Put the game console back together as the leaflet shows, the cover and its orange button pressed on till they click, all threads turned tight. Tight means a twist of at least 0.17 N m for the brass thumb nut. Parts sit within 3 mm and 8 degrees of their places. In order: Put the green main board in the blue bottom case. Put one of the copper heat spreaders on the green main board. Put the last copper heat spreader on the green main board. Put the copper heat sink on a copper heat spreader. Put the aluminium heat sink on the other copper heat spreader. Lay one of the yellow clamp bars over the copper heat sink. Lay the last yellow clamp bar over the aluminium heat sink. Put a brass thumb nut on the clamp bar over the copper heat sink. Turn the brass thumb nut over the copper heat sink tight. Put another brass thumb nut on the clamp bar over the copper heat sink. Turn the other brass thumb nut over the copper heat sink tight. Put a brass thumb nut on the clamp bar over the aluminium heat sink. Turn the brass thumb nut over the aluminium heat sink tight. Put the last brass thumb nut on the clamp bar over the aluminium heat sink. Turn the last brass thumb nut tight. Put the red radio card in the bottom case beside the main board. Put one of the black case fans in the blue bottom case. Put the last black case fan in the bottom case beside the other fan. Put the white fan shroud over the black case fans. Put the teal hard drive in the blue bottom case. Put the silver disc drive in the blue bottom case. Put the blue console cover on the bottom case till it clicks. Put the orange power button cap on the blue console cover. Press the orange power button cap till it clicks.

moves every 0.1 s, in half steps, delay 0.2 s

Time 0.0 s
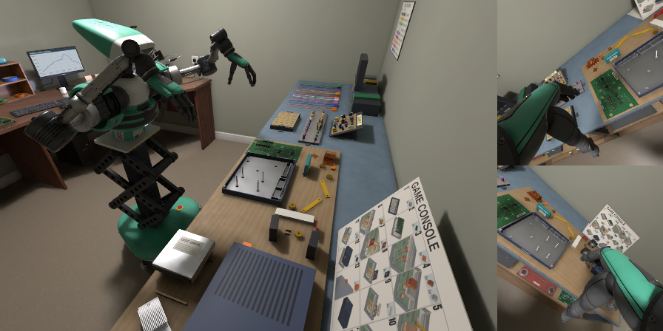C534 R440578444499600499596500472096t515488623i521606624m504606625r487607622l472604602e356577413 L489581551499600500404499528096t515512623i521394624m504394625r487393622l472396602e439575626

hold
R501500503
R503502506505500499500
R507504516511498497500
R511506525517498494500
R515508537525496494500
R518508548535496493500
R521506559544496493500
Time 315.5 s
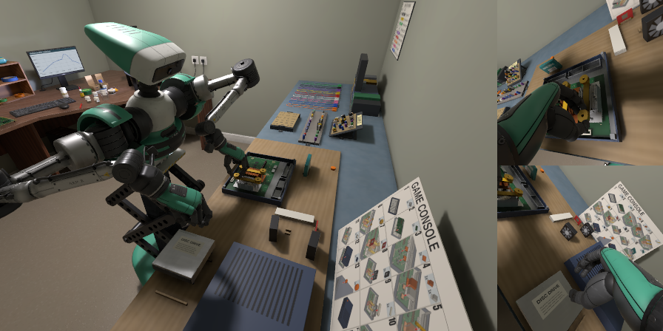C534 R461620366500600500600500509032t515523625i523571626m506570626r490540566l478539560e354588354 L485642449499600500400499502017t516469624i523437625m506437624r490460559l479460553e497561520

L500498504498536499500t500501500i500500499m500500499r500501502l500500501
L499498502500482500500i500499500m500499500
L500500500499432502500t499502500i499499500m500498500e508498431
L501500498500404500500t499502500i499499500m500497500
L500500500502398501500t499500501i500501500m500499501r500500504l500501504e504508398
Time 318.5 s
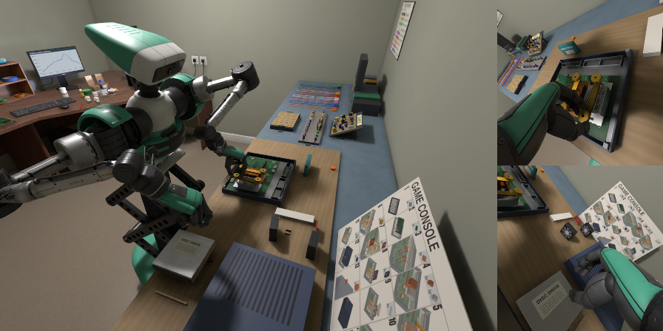C534 R461621366500600500600500509032t515523625i523571626m506570626r490540566l478539560e354588354 L485642449499600500414499449019t515472625i524437626m506438625r490460565l479461559e496564508

Lt503486496i499506498m499507497l501500497
L500498500500500500500r500500497l501500497
Lm500506498r500500497l501499497
Lt502487496i499507498r500500497
L502498501500524500500t503480494i498510497m500509497r500500497l500500498
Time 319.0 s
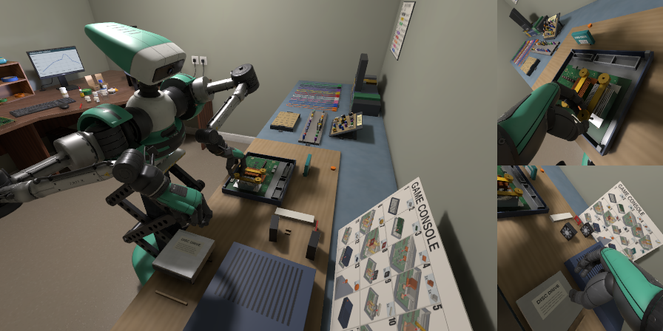C534 R461621366500600500600500509032t515523625i523571626m506570626r490540566l478539560e354588354 L485642449499600500423499437017t514469624i524437625m506438625r490460563l479461557e496565506

L502498501500556500500t503479493i498511497m500510496r500499497l500500498
L499498502498576499500l500500498
L499498502498582499500i499511496r500499498l500499498e500476558
L500498500500582500500r499499498
L500498500500582500500l500499499
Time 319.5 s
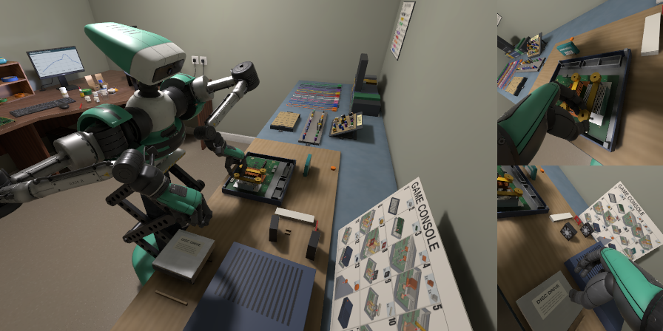C534 R461620366500600500600500509032t515523625i523571626m506570626r490540566l478539560e354588354 L485642449499600500406499465016t515469624i523437626m506439625r490459558l479460553e496563511

L499498502498582499500e497496584
L499498502498582499500r500499499l500499499
L499498502500582500500e488502588
L499498502500582500500
L499498502500582500500
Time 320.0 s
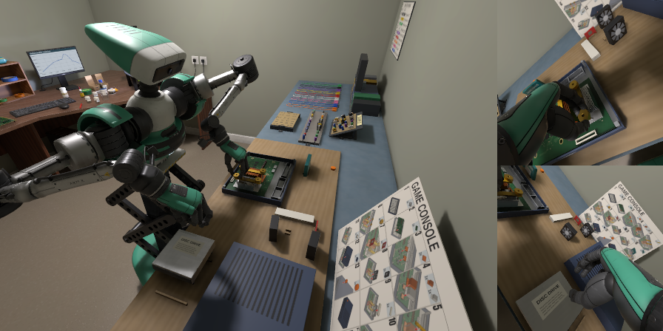C534 R461620366500600500600500509032t515523625i523571626m506570626r490540566l478539560e354588354 L485642449499600500408499538016t516469624i524437625m507439625r490458556l478459551e496560531

L499498502499582502500e478504568
L499500502499580502500
L498500503499576502500
L498500503499572502500
L499498502499568502500t500481494i498513496e498506511
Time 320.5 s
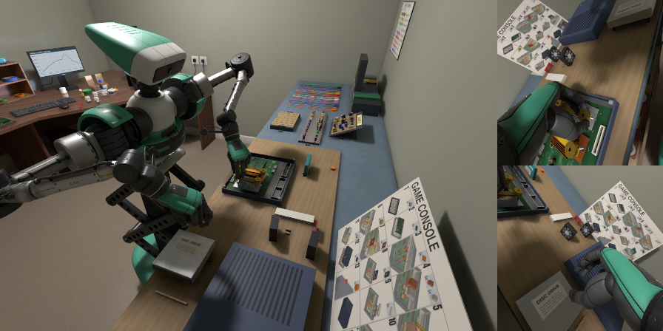C534 R461621366500600500600500509032t515523625i523571626m506570626r490540566l478539560e354588354 L486642449499600501458499591015t516468624i524436625m507439625r490457556l478458551e491561549

L499498502499564502500e511548513
L499500502499568502500e518574513
L498500503500576500500
L499500502502582501500
L499500502502584501500
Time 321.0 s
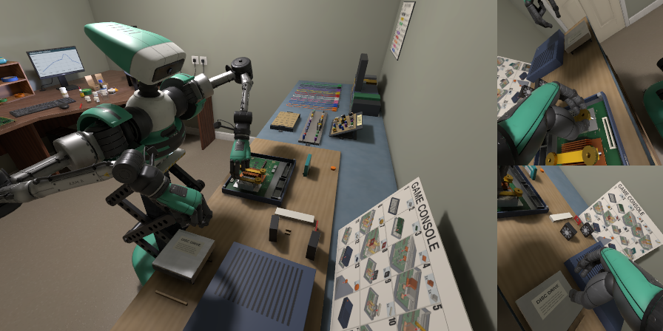C534 R461620366500600500600500509032t515523625i523571626m506570626r490540566l478539560e354587354 L486642449499600500512500599016t516468624i524436626m507439625r490457556l478458551e492569553

L498500503501584503500
L498500503501584503500e522522439
L498500503502584501500t495482493i497514495
L495500504502582501500
L499498502500480500500t490483493i498516495e496498514
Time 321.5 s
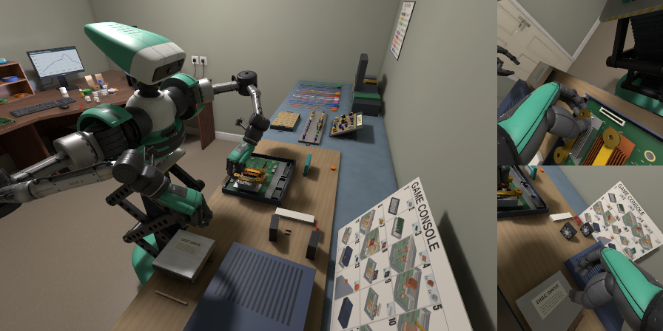C534 R461621366500600500600500509032t515523625i523571626m506570626r490540566l478539560e354587354 L486642449499600499580501560014t521466624i524435626m506440625r490457556l478458551e498579542

Lt487483493m501505497
hold
hold
Lt490483493m500507497
L499498502t494489496i498510497m500505498
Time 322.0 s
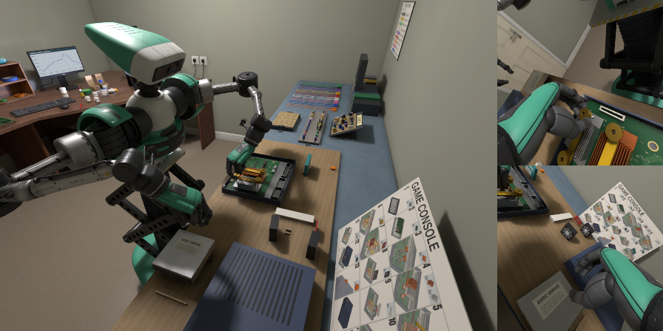C534 R461620366501600500600500509032t515523625i523571626m506570626r490540566l478539560e354587354 L486642449500600498583501556014t520467624i525435626m506440625r490457556l478458551e498580541

L499498502500500500500t498497500i499502500m500501500
Lt500501500i500499500m500499500
L499498502i500498500m500498500
L499496502t499501500i500498500m500497500
L499490502500502500500t499502500i500498500m500497500
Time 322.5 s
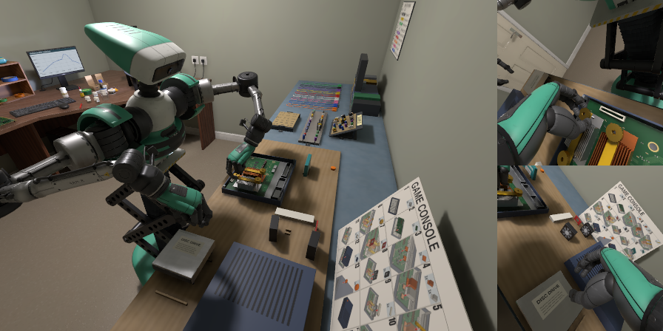C534 R461620366500600500600500509032t515523625i523571626m506570626r490540566l478539560e354587354 L486642449500600499583501556016t521468624i525434626m506440625r490457556l478458551e498580541

L499486502t498507500i500495499m501491500r500501502l500501501
L499482502t497507500i499497499m501491500r500503503l501503503
L500480500500488500500t497503500i499501500m501496500r500502506l501502505
L504476498500450500500t497503500i499500500m500497500e485472537
L506474497500414500500m500499500r500500503l500500502e475460555
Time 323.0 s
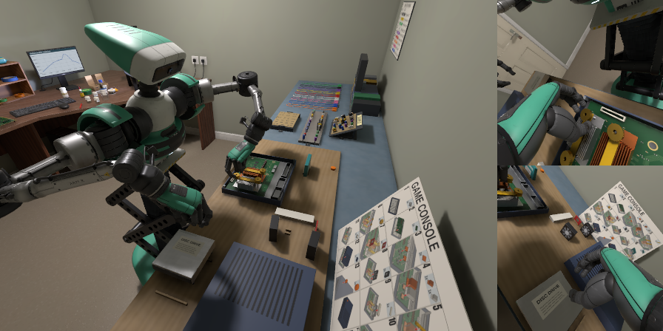C534 R461620366500600500600500509032t515523625i523571626m506570626r490540566l478539560e354587354 L486639449500600499583501556030t518475624i525429625m506431625r490459558l478460552e498579541

L511476497500400500500r500500502l500500502e470450554
L514482496500402500500r500500502e470444543
L516486493498412499500r500500502e473434519
L514490492498420499500r500500502l501500502e476430502
L511494493500424500500r500500502e484444491
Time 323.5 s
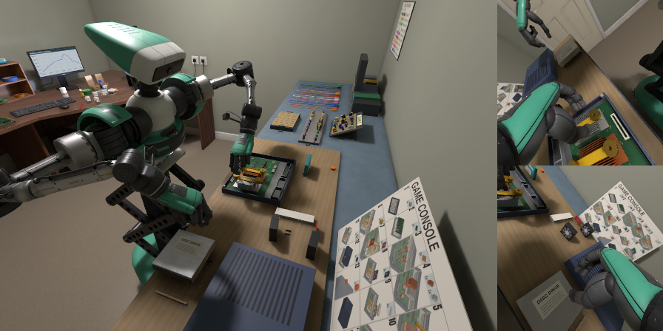C534 R461620366500600500600500509032t515523625i523571626m506570626r490540566l478539560e354587354 L489634448500600500529500596034t516477624i524429625m507429625r490460563l478461557e492568552

L512496495500424500500e499484490
L514496496500422500500l500500501e513514487
L517498494498414499500e519514467
L519496491498404499500e519490439
L518498490500398500500e519478413
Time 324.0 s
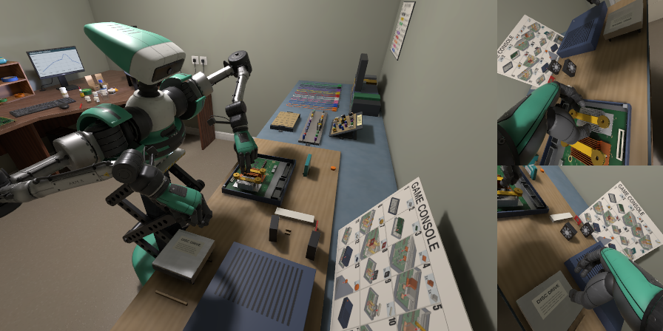C534 R461621366500600500600500509032t515523625i523571626m506570626r490540566l478539560e354587354 L492633447500600501467499594034t516477624i524429625m507429625r490460566l479461559e490560551

L519498491501394498500e515476395
L521500492501394498500e511482388
L521500492501394498500e507490390
L520502493502394501500e497490391
L520504493502394501500e491494397
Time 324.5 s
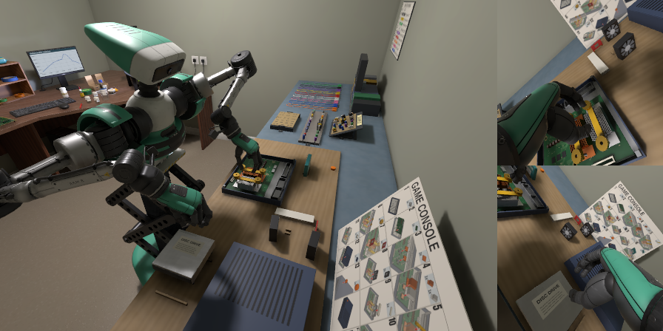C534 R461621366500600500600500509032t515523625i523571626m506570626r490540566l478539560e354587354 L498632445500600500403500525034t516477624i524429625m507429625r490460566l479461560e494556530

L521504492503394499500e492510407
L522508490502394501500e494526415
L521516492502414501500e499534439
L520524493500446500500
L514522496500474500500
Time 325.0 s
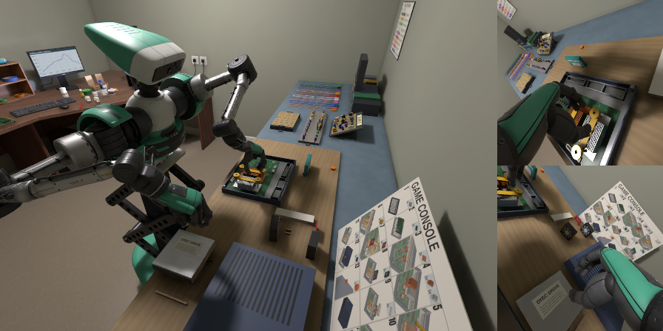C534 R461621366500600500600500509032t515523625i523571626m506570626r490540566l478539560e354588354 L503633443499600500424500436034t516477624i524429625m507429625r490460566l479461560e493558506

L505512499
hold
hold
hold
L500504500
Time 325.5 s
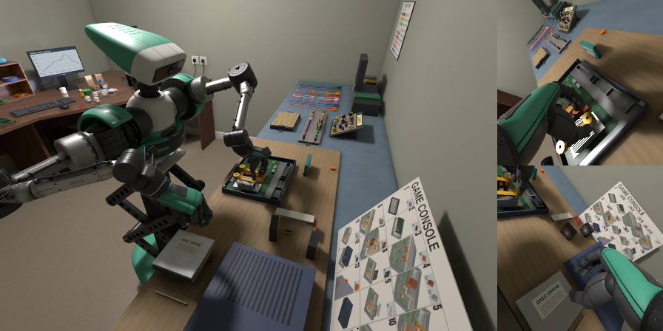C534 R461620366500600500600500509032t515523625i523571626m506570626r490540566l478539560e354588354 L506637442499600500443500418034t516477624i524429625m507429625r490460566l479461560e493562500

L500508500
L500514500
L500518500t499499500i500501500m500501500
L500518500t500495500i500502500m500502500l500500499
L499514502t500498500l501500500
